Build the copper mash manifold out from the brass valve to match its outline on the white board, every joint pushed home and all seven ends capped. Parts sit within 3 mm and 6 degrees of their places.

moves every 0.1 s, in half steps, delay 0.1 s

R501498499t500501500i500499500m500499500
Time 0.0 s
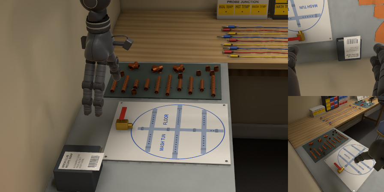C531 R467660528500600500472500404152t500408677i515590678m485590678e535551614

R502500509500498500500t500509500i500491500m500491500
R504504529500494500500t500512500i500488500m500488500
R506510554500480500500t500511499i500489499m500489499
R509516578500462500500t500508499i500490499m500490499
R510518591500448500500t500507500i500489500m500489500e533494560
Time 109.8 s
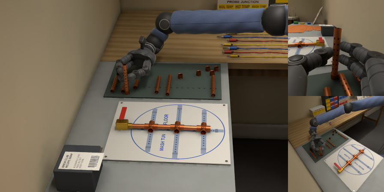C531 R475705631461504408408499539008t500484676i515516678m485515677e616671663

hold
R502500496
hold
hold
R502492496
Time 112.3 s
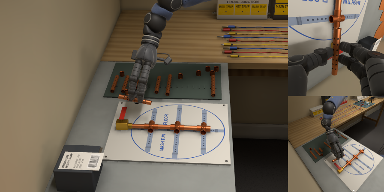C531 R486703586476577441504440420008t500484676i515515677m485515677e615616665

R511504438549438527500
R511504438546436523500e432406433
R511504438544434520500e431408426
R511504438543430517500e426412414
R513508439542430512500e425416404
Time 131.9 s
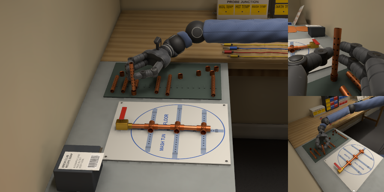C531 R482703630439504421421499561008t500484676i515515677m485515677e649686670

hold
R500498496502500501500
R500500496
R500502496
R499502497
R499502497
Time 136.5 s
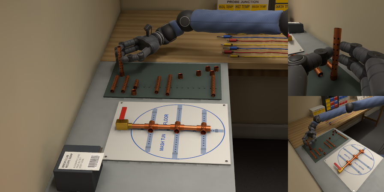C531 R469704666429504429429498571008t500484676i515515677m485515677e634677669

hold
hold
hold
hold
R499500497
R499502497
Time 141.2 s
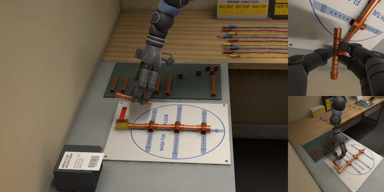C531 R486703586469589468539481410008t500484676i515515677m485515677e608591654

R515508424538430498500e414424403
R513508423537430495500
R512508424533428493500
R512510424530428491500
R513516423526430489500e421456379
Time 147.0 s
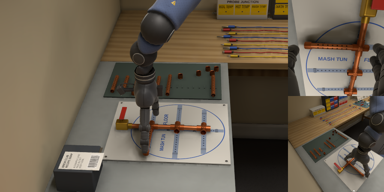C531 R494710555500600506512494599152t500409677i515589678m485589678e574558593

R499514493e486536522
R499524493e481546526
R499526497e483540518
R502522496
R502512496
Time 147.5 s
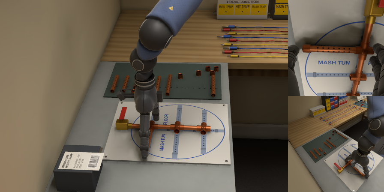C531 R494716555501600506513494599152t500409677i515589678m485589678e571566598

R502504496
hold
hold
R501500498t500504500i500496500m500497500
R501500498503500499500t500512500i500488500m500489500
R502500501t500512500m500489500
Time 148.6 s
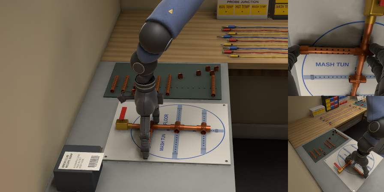C531 R494717556501600507512493599142t500416677i515580679m485580679e571566598

R503504506m500481504
R503506504t500529502i500478502m500479502
R502508501i500479502
R500508500503500499500t500525500i500478501m500480501
R501508498t500526500i500477501m500479501
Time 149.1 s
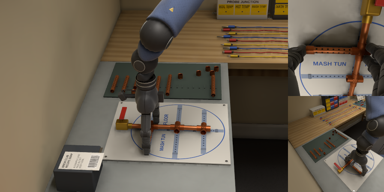C531 R494717557501600507512493599124t500427679i515573680m485573681e572566598

Rt500528500i500476501m500478501
Rt500529500i500475501m500477501
Ri500475501m500477501
hold
R501506498i500475501
hold
Rt500528501i500476501m500478501
Rt500513501i500489501m500490501
R501504498t500499500i500501500m500501500
R501502498t500498500i500502500m500502500
R501500498t500497500i500503500m500503500
R501490498
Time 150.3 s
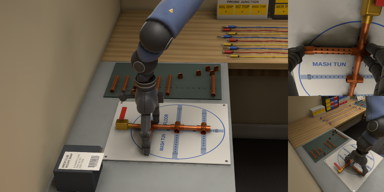C531 R494717557501600507512493599128t500424677i515575679m485574679e571566598

R501476498i500502500
R502464496t500499500m500502500
R502460496t500497500m500501500
R499470497i500501499m500501499
R499486497t500498499m500501499
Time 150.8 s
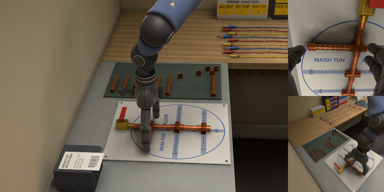C531 R494710557500600508511492599134t500420677i515577679m485577679e574562598

Ri500502499
hold
R501498498t500502500i500499500
R501486503500502500500t500510500i500490500m500492500
R498468508500504500500t500513500i500488500m500489500
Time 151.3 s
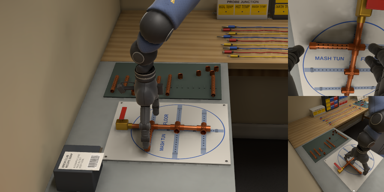C531 R494709558501600507512492599131t500423677i515575678m485576678e575561598

R490454526502514501500i500488500m500489500
R481452551501526503500t500506500i500488500m500489500
R475462571499536502500t500504500i500488500m500489500
R471476582498542504500t500505500i500488500m500489500
R469486586498546504500t500507500i500488500m500489500
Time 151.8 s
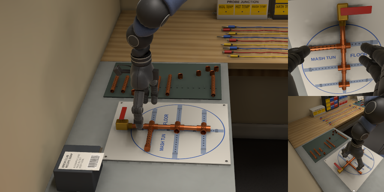C531 R490700570501600507532493594102t500434677i515558678m485560678e580560605

R469492586499546502500t500508500i500488500m500488500
R468494583499544502500t500509500i500488500m500488500e496544544
R470498584501544503500t500509500i500488500m500488500e495554550
R471498587501544503500t500509500i500488500m500488500
R471500587499544502500t500511500i500488500m500488500
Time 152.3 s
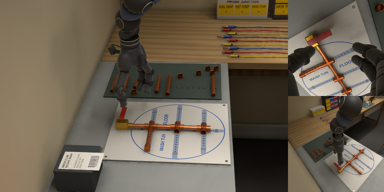C531 R481699595501600504570496571070t500448677i515539678m485541678e581570617

R470498584499544502500t500512500i500488500m500488500
R470498584501544503500t500512500i500488500m500487500
R470500584501546503500t500512500i500488500m500487500
R469500586501546503500t500512500i500495500m500493500
R469500586499544502500t500512500i500495500m500494500
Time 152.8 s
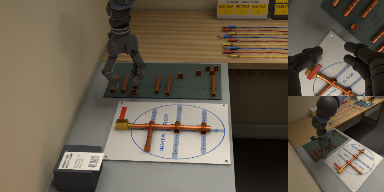C531 R473699615501600502591498541037t500464677i515523678m485525678e579579622

R470500584499544502500t500512500m500496500
R470506584499544502500t500503499i500496499m500495499
R471512582502544501500t500510496i500490497m500489496
R472522576502540501500t500503499i500498499m500498499
R476532564502532501500t500510497i500495498m500494498
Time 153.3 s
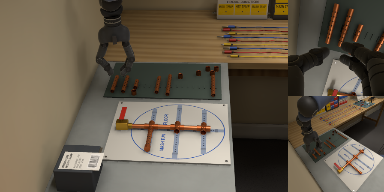C531 R465701638501600500600499502015t500478675i515515676m485515676e572592622

R484536546502522501500t500499502i500505502m500505502
R493534521t500500501i500500501m500500501
R497520505502504501500t500497503i500505502m500505502
R501508498
Rt500499501
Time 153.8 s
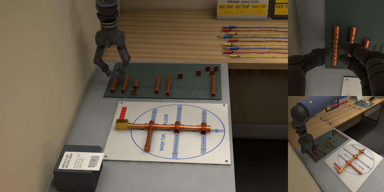C531 R462709647501600500599499488015t500480676i515518678m485517678e569600621

hold
hold
R502504496
R502514496
R502524496499498502500
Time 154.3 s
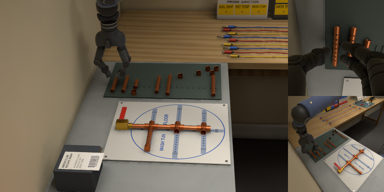C531 R462711646501600500599499488018t500479677i515520678m485519678e569601622

R500532496
R502530496
R502522496
R502508496502500501500
R502500496
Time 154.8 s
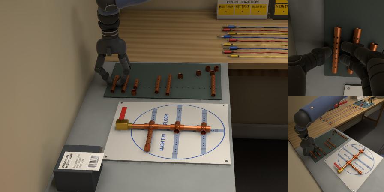C531 R462718646500600500599500489018t500479677i515520678m485519678e569604623

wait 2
Rt500501500i500499500m500499500
Rt500506500i500495500m500495500
hold
Rt500506500i500495500m500495500
Rt500501500i500495500m500498500
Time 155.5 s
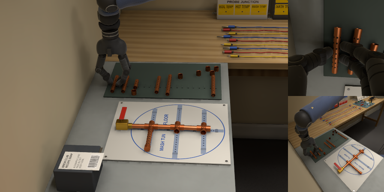C531 R462717646500600500599500489010t500484677i515516678m485516679e569604624

Rt500502499i500499499m500498499
hold
hold
hold
R500498491
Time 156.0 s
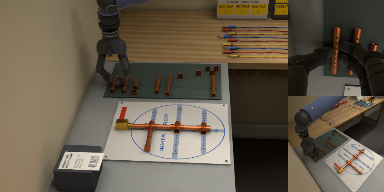C531 R462717646500600500599500489009t500484677i515516678m485515678e569604624

R500498484
R497498469
R495498451
R494498440
R495498435
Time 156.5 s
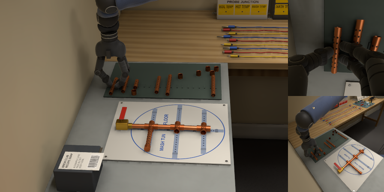C531 R461717637500600500599501489009t500484677i515516678m485515678e569603623

R495498447500502500500
R497498464500504500500
R497498480500516500500
R495498488498530499500
R492498493498548499500
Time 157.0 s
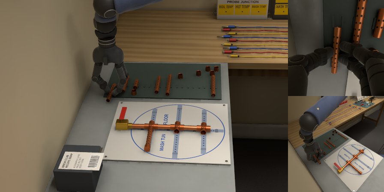C531 R459717629500600500597500477009t500484677i515516678m485515678e568604621

R489498494500560500500
R488498493500566500500
R488498493500570500500
R488498493500570500500e477526476
R489500494501570498500e480512471
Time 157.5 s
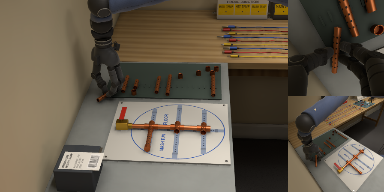C531 R456718628500600500568500427009t500484677i515516678m485515678e565610619

R490498492503570499500
R493498492502570501500e483516481
R502498492500566500500e496512495
R509496496500562500500e501508503
R519498494500554500500e508498511
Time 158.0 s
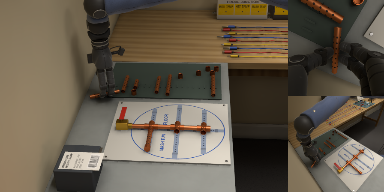C531 R455717627500600500520500402009t500484677i515516678m485515678e564610618

R528498495500544500500e515496522
R531498494500530500500e518500526
R525498496500518500500
R516498495500508500500
hold
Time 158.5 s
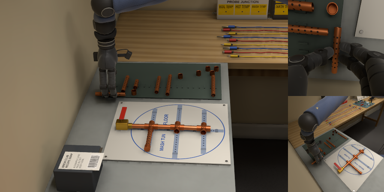C531 R461717627500600500489500401009t500484677i515516678m485515678e569608625

hold
Ri500499500
R500498496505502498500t500501500m500499500
R501500494513502498500t500499500i500501500m500501500
R500502491523502496500t500498500i500502500m500502500
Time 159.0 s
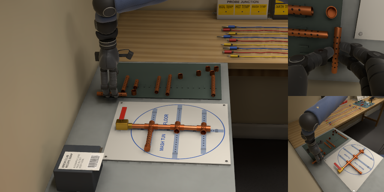C531 R461717626500600503488503401009t500484677i515516678m485515678e568607623

R502504492525502496500t500497500i500504500m500503500
R500504491521502495500t500497500m500503500
R501502494514500499500i500501500
R502502496509500500500t500498500
R503502499
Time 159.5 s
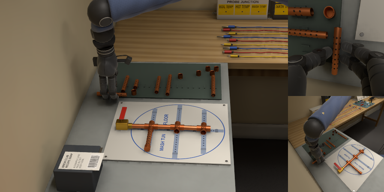C531 R461719626502598519488519403016t500480677i515519678m485518678e565606617

hold
R501502498
hold
Rm500502501
Rt500505500i500497501m500497501
Rt500506500i500496501m500496501
hold
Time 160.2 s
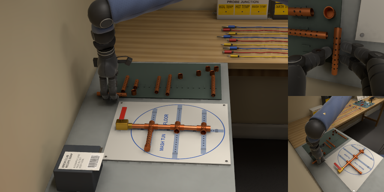C531 R461719626502598520487520403013t500481677i515517678m485517678e565606617

Rt500504498i500498499m500498499
Rt500511495i500493497m500493497
Rt500517492i500488495m500488495
Rt500519491i500487494m500487494
Rt500518492i500486494m500486494
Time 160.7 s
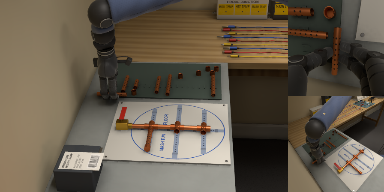C531 R461719626502598520487520403009t500484676i515515678m485515678e565606617

hold
Ri500487495
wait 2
R502492496e491502491
R502480496498502499500e497490489
R504462497494508506500e512480511
R506452501489518512500e532482538
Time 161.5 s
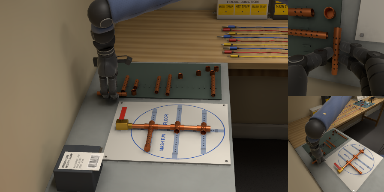C531 R461716626502598519485519403008t500484676i515515677m485515677e566603618

R513460505478532520500e558500578
R516476504468544526500e581520606
R518482505461552529500
R518482505455554528500
R520482504449556527500
